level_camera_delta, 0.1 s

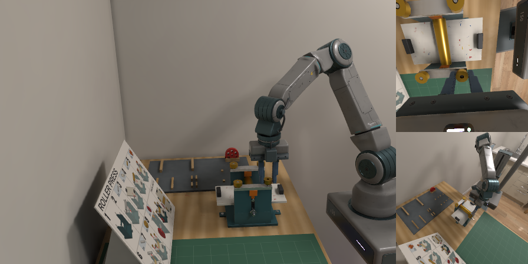R 190 590 1133, 0 100 0, 100 0 3, 28. Base. Camera 753, -1 35 94, 100 4 0

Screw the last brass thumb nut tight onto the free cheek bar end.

R501501500501500499513 B500500500
